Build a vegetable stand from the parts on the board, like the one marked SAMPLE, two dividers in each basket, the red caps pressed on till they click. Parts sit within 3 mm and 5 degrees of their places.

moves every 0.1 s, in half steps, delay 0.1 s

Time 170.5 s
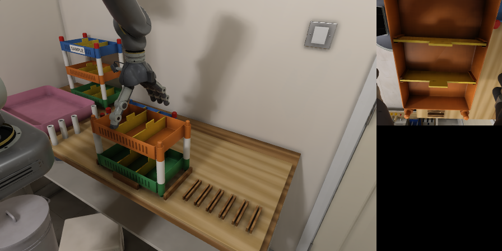C530 R460592430500600501553499585152t500389663i530609665m500610665r470610665e434460358

R500476500
R500488500
hold
hold
hold
Ri500501500m500499501r500501500
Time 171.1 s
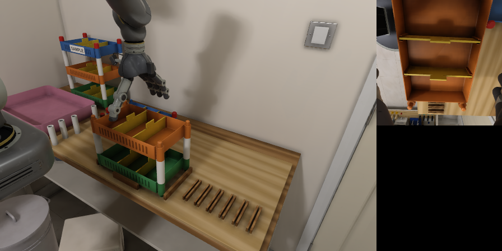C530 R460589430500600500553500585152t500389663i530609665m500610665r470610665e431459357

Rt500505504i500505498m500494504r500505498
Rt500511509i500509496m500488509r500509496
Rt500516511i500509496m500484511r500508496
Rt500515509i500510494m500486509r500509494
hold
hold
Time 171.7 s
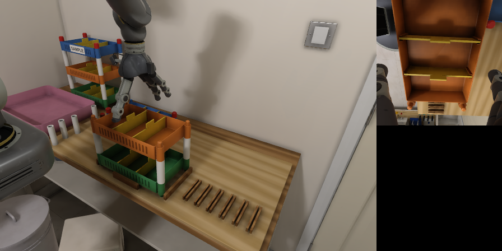C530 R460589430500600500553500585152t500404674i530624658m500593677r470622659e431459357

Rr500502499
Ri500502498
R494498508t500509500i500502498m500491500
R484498519t500513500m500488500
R469500538t500512500i500502498m500489500e509506518
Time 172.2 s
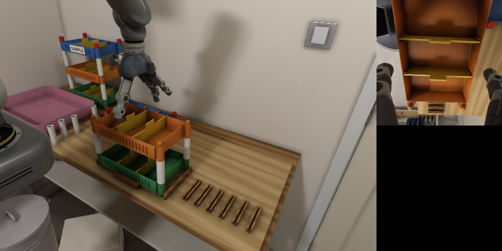C530 R459588431500600500553500585150t500412676i530623659m500585679r470625657e431459358

R451500557t500509499m500490499e512508530
R439500571t500508500m500489500e511510540
R433498579501500498500t500507500m500489500e511512549
R431500581t500506500m500488500
R431502581t500507500m500489500
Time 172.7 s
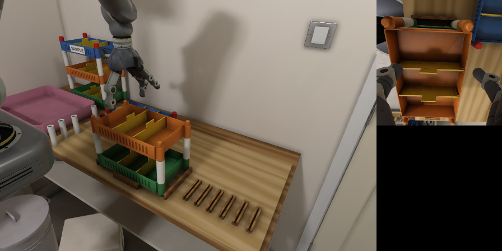C530 R444588449501600500553499584118t500426676i530622659m500567678r470625657e435463371

R431510579502500499500t500507500m500489500
R431522579504500499500t500508500m500488500
R433532579t500508500m500488500
R436540576t500509500m500488500e511542578
R437544573t500509500m500488500
